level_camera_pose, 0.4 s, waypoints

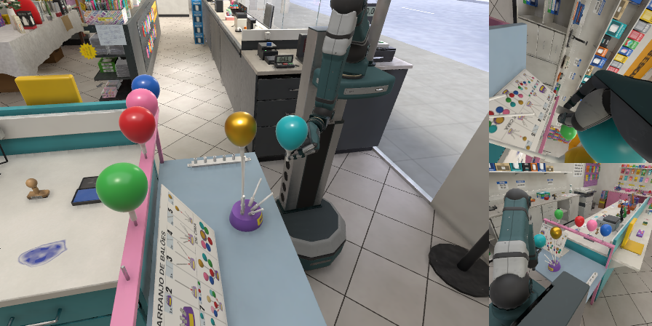R 166 504 716, -86 38 -35, 29 -19 -94, 2, tips 15 33 124, 16 57 126, 6 43 68. Base. Camera 673, 2 60 80, 100 -3 0
R542626429414538465529481406002t500500500i500500500m500500500 B500500500

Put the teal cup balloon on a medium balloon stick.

R519627455409538486499462408000t500505499i500495499
